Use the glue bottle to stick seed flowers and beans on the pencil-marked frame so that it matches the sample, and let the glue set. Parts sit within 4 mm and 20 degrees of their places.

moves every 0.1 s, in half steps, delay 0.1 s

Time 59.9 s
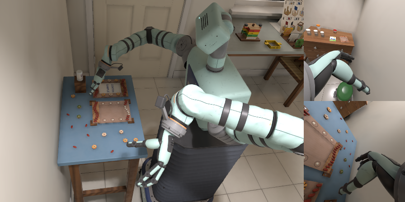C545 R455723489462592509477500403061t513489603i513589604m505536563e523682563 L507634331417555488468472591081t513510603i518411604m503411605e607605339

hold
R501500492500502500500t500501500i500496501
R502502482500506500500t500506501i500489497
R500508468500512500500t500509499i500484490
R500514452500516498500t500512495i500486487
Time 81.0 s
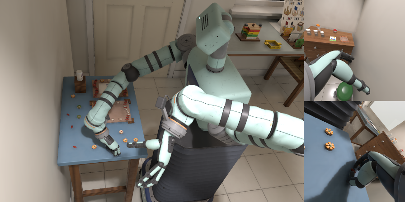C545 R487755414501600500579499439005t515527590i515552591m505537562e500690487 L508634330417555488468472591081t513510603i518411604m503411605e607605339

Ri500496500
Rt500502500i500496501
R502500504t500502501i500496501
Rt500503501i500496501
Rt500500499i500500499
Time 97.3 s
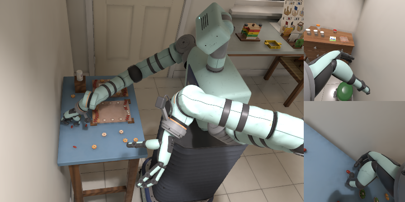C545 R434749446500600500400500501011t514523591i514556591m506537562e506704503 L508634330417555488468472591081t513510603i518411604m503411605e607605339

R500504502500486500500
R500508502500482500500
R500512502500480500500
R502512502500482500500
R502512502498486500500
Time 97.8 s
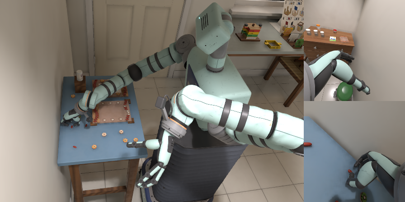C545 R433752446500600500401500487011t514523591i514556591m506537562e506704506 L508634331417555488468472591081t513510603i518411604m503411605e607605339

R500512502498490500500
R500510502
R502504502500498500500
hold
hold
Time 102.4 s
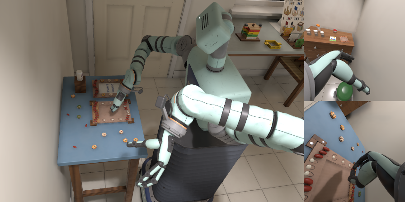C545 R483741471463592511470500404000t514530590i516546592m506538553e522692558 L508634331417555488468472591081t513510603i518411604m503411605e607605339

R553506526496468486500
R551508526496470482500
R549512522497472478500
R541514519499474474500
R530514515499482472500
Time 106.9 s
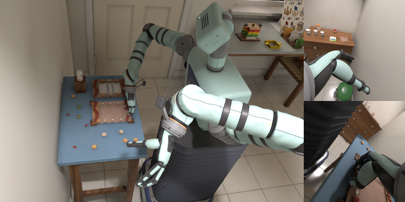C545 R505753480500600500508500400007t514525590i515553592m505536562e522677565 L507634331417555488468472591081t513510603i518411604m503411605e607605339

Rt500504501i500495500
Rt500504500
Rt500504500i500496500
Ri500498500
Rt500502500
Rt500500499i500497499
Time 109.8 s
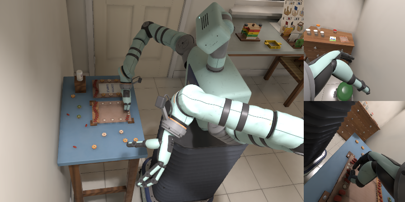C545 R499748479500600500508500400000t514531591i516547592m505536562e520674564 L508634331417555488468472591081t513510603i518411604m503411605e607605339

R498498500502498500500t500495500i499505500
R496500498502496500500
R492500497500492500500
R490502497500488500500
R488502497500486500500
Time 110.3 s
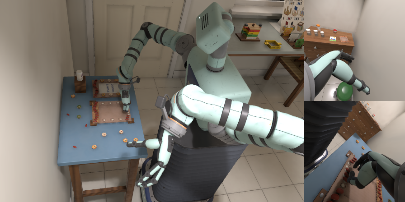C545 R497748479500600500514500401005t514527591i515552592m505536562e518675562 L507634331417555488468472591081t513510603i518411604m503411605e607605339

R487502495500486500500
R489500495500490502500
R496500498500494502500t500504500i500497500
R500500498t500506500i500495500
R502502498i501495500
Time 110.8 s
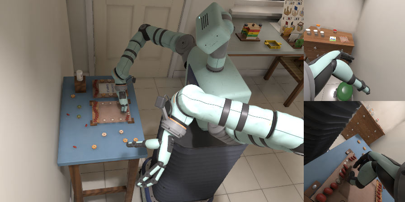C545 R495749478500600500522500402001t514529591i515550592m505536562e516676560 L507634331417555488468472591081t513510603i518411604m503411605e607605339

R502508498t500504500i501495500
R502512500i501495500
R502510500t500503500i500495500
R502508500t500504499i500497499
R506504501t500500499i500499499
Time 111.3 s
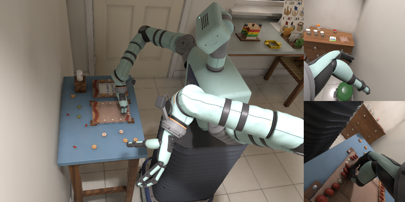C545 R495753478500600500522500402000t514534591i516544592m505536562e516679559 L507634331417555488468472591081t513510603i518411604m503411605e607605339

R510500501t501502498i501497498m500500499
R510498503m500500497
R508496503
Rt500503499i500497498m500500497
Rt500504498i500496497m500500497
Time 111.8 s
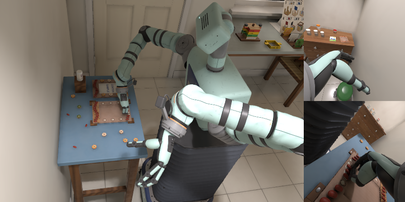C545 R497753478500600500522500402000t515534590i516543591m505537559e517678560 L508634331417555488468472591081t513510603i518411604m503411605e607605339

R498496500i500496498
R494492501t501504498i501496498m500500497
R496486500t501505498i501495498
R498480502i501495497m500500497
R500478502t501506497
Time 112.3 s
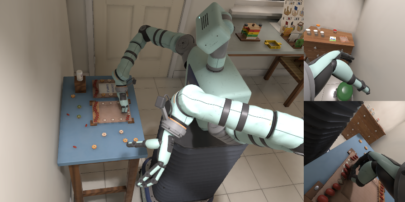C545 R495750478500600500522500402000t514534590i516542591m505537555e517677560 L507634331417555488468472591081t513510603i518411604m503411605e607605339

R500480504i501494497m500500498
R502486504t500502499i500498499m500501498
R502492502m500501500
R502494500i501499499m500500502
Rt501502499m500500503
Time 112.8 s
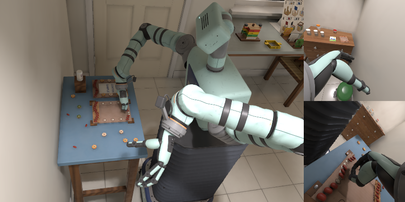C545 R495748479500600500522500402000t514534590i516542591m506537554e517675561 L507634331417555488468472591081t513510603i518411604m503411605e607605339

hold
Ri500498499m500500502
hold
hold
R502496500500500502500t500500499i500500499
R502494500498500504500t500495500i500506500m500500503
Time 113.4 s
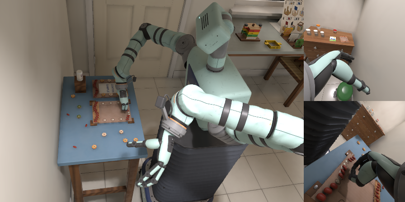C545 R495747479499600500522501402000t515533590i516543591m506537557e517675561 L507634331417555488468472591081t513510603i518411604m503411605e607605339

R500492500497500510500t500490501i499512500m500500504
R498488498498500516500t500490501i498513501m500500505e503488506
R495484491496502521500t500493500i498508500
R490482485495504525500
R481480474495506527500t500499500
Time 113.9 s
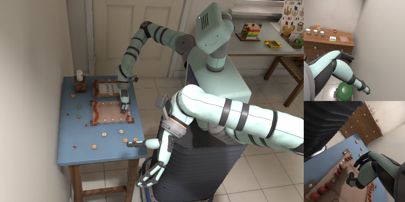C545 R493744477483599497520501402011t515523590i514556592m506537562e518673563 L508634331417555488468472591081t513510603i518411604m503411605e607605339

R469482461495510527500
R458484449495512525500
R449484440496514521500
R441486430498518516500
R437490427499520512500
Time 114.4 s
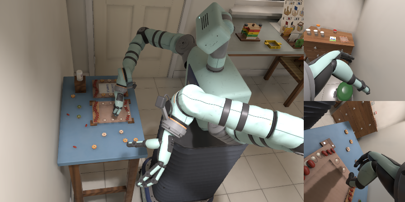C545 R482741464465593497510500400011t514523591i514556591m506537562e515680557 L508634331417555488468472591081t513510603i518411604m503411605e607605339

R437494425501520508500
R436496423501518506500
R434496423500518502500
R434498423498520500500
R434500423498520496500
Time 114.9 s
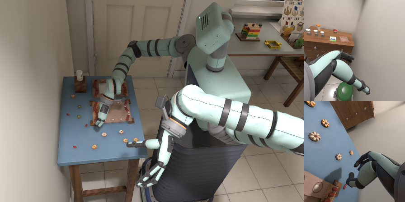C545 R462741440461592504490500401011t514523591i514556591m506537562e502690531 L507634331417555488468472591081t513510603i518411604m503411605e607605339

R437502425499518492500
R439506431499518488500
R444510436496516484500
R453514447494514481500
R463516458491512477500
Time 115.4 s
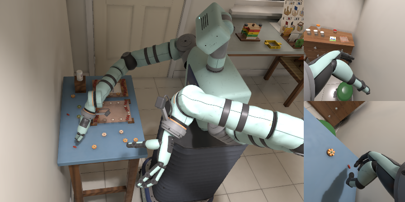C545 R447744422476597507474501403011t514523591i514556591m506537562e497690504 L507635330417555488468472591081t513510603i518411604m503411605e607605339

R474518471491508475500
R484516482491504475500
R491512493491502479500
R498510498494502485500
R502506500495502491500
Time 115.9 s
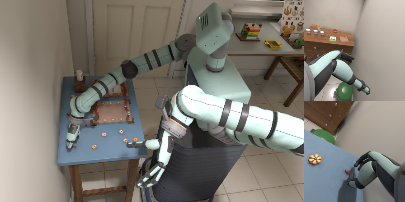C545 R443749417496600502471501404011t514523591i514556591m506537562e498689491 L508634330417555488468472591081t513510603i518411604m503411605e607605339

R504502502497500494500
hold
R502498502
hold
hold
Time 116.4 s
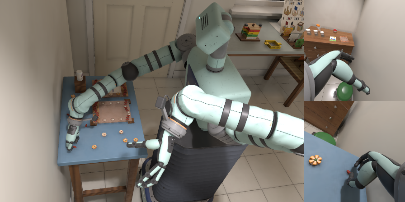C545 R443750416500600501470501404011t514523591i514556591m506537562e499689488 L508634330417555488468472591081t513510603i518411604m503411605e607605339

hold
hold
hold
R503494506
hold
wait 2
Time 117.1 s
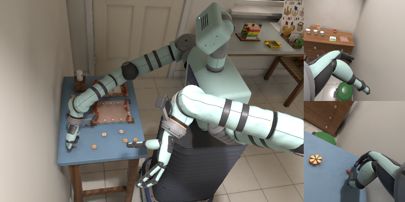C545 R443750417500600501470501404011t514523591i514556591m506537562e499689489 L508634331417555488468472591081t513510603i518411604m503411605e607605339

R502500502498502500500
R502506502498504500500
R504516502500504500500
R504522502500504500500
R502516502498504500500
R502508504
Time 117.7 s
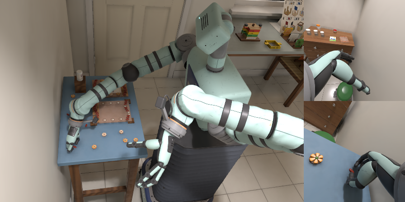C545 R443754416500600500467500406011t514523591i514556591m506537562e500691487 L508634330417555488468472591081t513510603i518411604m503411605e607605339

R502502504
hold
hold
Rt500503500i500498501
Rt500505500i500496501
hold
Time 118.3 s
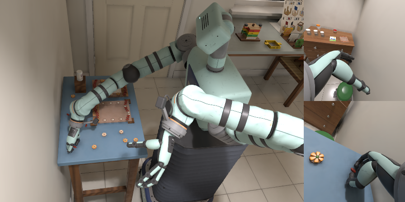C545 R443755416500600499467499406011t514523590i514556591m506537562e500691487 L508634331417555488468472591081t513510603i518411604m503411605e607605339

Ri500496500
Ri500496500
Ri500496501
Rt500501501i500496501
Rt500502501i500496501
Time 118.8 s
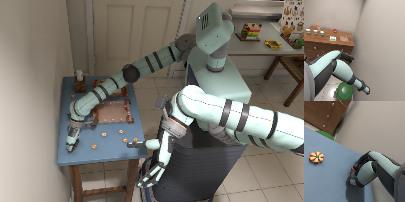C545 R443755416500600499467499406003t514528590i515550591m506537562e500692487 L508634331417555488468472591081t513510603i518411604m503411605e607605339

Rt500503501i500496501
Rt500499500i500499500
Rt500501499i500499499m500500499
Rt501503498i501497498m500500497
Rt501505498i501495498
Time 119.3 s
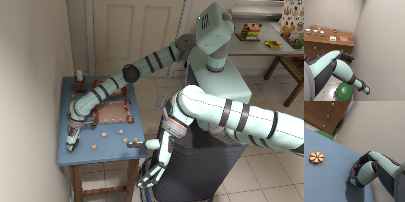C545 R443755416500600499467499406000t514529590i516547591m506537561e500692487 L508634330417555488468472591081t513510603i518411604m503411605e607605339

Rt501505498m500500497
Rt501505498m500500497
Ri501495498
Rm500500497
hold
R502496504502500502500
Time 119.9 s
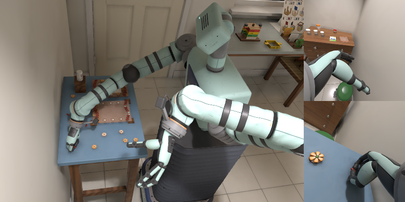C545 R443755416500600499467499406000t515530590i516546591m506537556e500692487 L508634330417555488468472591081t513510603i518411604m503411605e607605339

R504492504503500506500t500505498m500500498
R504484504503500512500
R507474505506498517500
R514464514509498523500t501506498m500501498
R523460521509496527500
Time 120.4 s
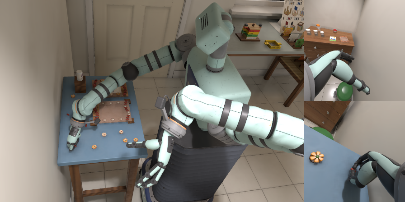C545 R443751417489599504467500406000t515530590i516546591m506537554e498691496 L507634330417555488468472591081t513510603i518411604m503411605e607605339

R536462532509494525500
R545464543509492523500
R557470556507488521500
R569476568506486517500
R575482576503484512500
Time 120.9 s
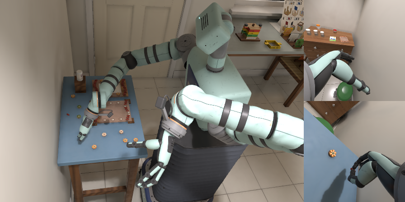C545 R454742429465593508475499403000t515530590i516547592m506538553e499691520 L507634330417555488468472591081t513510603i518411604m503411605e607605339

R578488577503484506500e527490593
R578494577502484502500e531484589
R578498577502484500500
R578502577502484496500
R576504578499484492500
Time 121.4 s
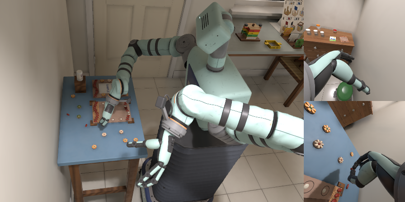C545 R473740448459591504488499401000t515530590i516547592m506538553e506688540 L508634331417555488468472591081t513510603i518411604m503411605e607605339

R573508574500484486500
R569510570500484482500
R557512560499488476500
R546516547501490472500i501494497
R532518534502492470500
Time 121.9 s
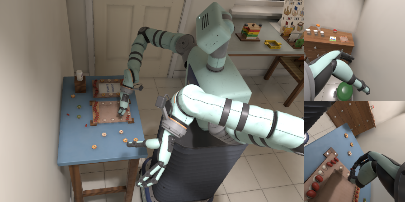C545 R492742467471596498502499400000t515530590i516547592m506538553e516678559 L508634331417555488468472591081t513510603i518411604m503411605e607605339

R521518524502494470500
R510514513501498472500
R505510505499500478500
R502506504500498486500
R502502502501498492500
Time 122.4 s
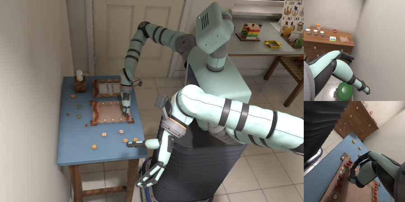C545 R498748473497600499506499400000t515530590i517546592m506538553e515672559 L507634331417555488468472591081t513510603i518411604m503411605e607605339

R502500500502500496500
hold
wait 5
R502498500
R502500498
hold
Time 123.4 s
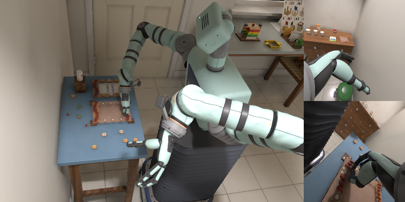C545 R498748473500600500506500400000t515530590i517546592m506538553e514673559 L508634331417555488468472591081t513510603i518411604m503411605e607605339

hold
hold
R502500502
R502504502
R502512500
R502516500t502505498i500493496
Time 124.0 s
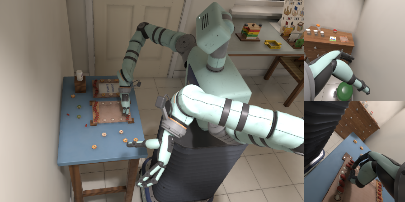C545 R498750473500600500506500400000t515530590i517546592m506538553e514674558 L508634331417555488468472591081t513510603i518411604m503411605e607605339

R502512500
R500506500t501504499i500495497
R500502500t500502499i501499499
Rt499500499i501501500
Rt499499499i500502500
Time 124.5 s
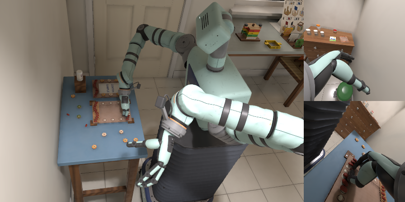C545 R498753473500600500506500400000t516530591i516546592m506538553e514676558 L507634331417555488468472591081t513510603i518411604m503411605e607605339

Rt499498499i500503500
Rt500497500
Rt500496500i500505500
Rt500498500
Ri501504501
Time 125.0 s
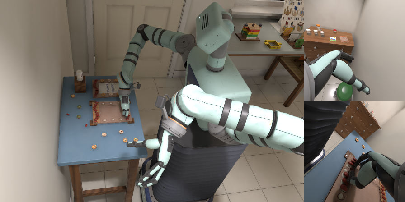C545 R498752473500600500506500400004t515527590i516549591m506538553e514676558 L507634331417555488468472591081t513510603i518411604m503411605e607605339

Rt500499501i501503501
hold
R498498502
R492496503
R486496500
